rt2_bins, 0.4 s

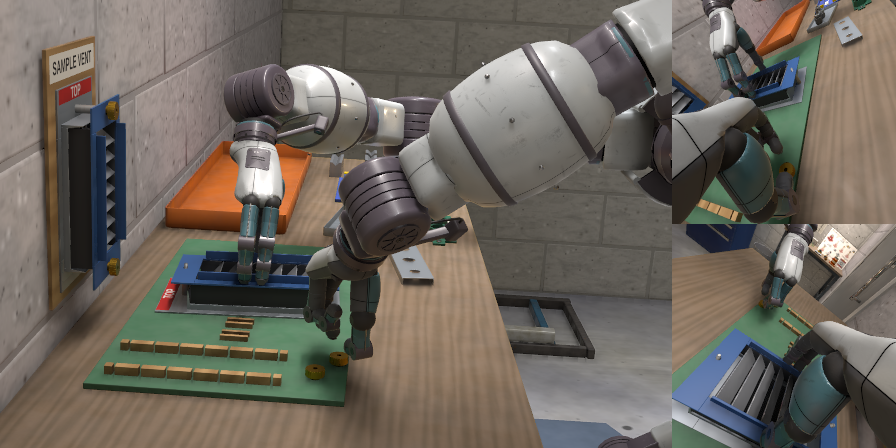R 820 204 72, 3 0 -100, -4 100 0, 98, tips 21 0 153, 30 117 155, 6 118 154. L 694 427 32, 0 -5 -100, -50 86 -5, 17, tips 24 -32 133, 26 -84 135, 8 -54 93. Base. Camera 688 1595 512, 1 -96 -26, -100 -3 5

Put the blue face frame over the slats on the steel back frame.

0 123 128 127 128 128 132 78 128 131 128 128 126 128 128 127 128 128 128 128 128 128 128 218 128 128 128 128 128 128 128 128 128 128 128 128
